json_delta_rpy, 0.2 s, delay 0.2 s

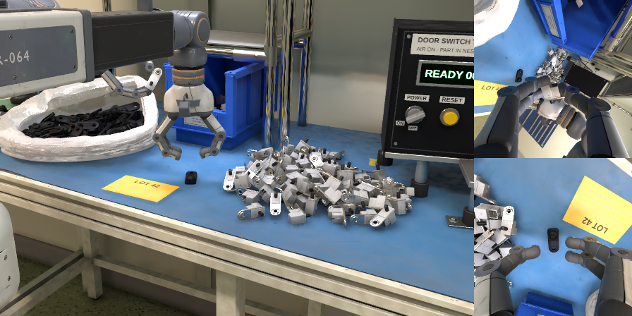R 652 -243 51, -1 0 -100, -34 94 0, 34, tips 0 -26 129, 12 25 130, -12 25 130. L 718 -126 177, 25 -81 -53, 46 -38 80, 14, tips 0 15 145, 12 -12 145, -12 -20 147. Camera -230 -625 414, 89 29 -35, 31 -95 1

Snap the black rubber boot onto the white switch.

{"right": {"position": {"x": 0.6, "y": 0.1, "z": -17.5}}, "left": {"grip": 0.00}}
